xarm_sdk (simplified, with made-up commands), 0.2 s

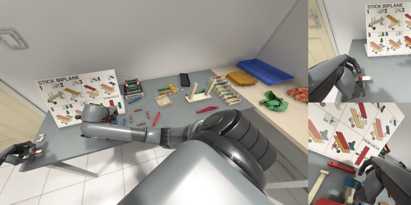R 540 -59 62, -7 3 -100, 74 -66 -8, 13, tips 17 25 108, 26 66 109, 6 44 68, -13 41 60. L 625 338 35, -7 -54 -84, -99 13 0, 9, tips 17 -28 108, 26 -64 109, 6 -43 75, -13 -40 67. Base. Camera 111 -49 610, 52 -41 -75, -62 -78 0
right.set_servo_cartesian([540.0, -58.7, 62.2, -175.6, 1.3, 48.4])
right.set_gripper_position(116)
right.move_thumb(17.0, 25.2, 108.0)
right.move_index(25.7, 66.1, 109.3)
right.move_middle(5.6, 43.5, 67.8)
right.move_ring(-13.4, 41.4, 59.5)
left.set_servo_cartesian([624.6, 338.2, 35.2, -179.9, -33.1, -97.3])
left.set_gripper_position(80)
left.move_thumb(17.0, -28.4, 107.8)
left.move_index(25.5, -64.3, 109.4)
left.move_middle(5.6, -43.5, 75.1)
left.move_ring(-13.1, -39.9, 66.8)
base.move(0.0, 0.0, 0.0)

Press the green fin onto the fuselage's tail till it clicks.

right.set_servo_cartesian([544.1, -66.6, 85.0, -176.1, 0.3, 51.9])
right.set_gripper_position(114)
right.move_thumb(17.0, 25.6, 108.0)
right.move_index(25.3, 65.8, 109.3)
right.move_middle(5.6, 43.5, 73.8)
right.move_ring(-13.4, 40.4, 65.5)
left.set_servo_cartesian([623.9, 337.4, 33.3, -179.9, -33.0, -97.3])
left.set_gripper_position(79)
left.move_thumb(16.9, -28.5, 107.7)
left.move_index(25.6, -64.2, 109.4)
left.move_middle(5.6, -43.4, 75.1)
left.move_ring(-13.2, -39.9, 67.0)
